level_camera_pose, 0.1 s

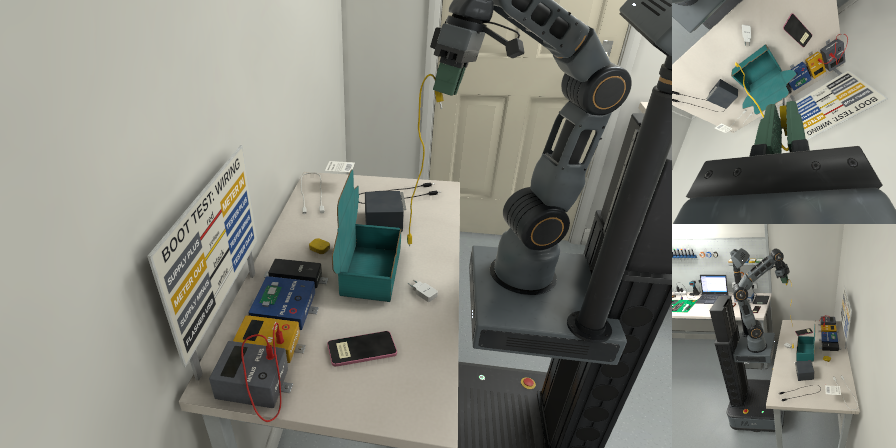R 192 314 901, -25 96 -12, -49 -23 -84, 11. Base. Camera 1682, -2 56 83, 100 4 0
R548579475475596488451477416011 B500500500

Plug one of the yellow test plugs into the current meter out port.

R547583458478596485474479406000
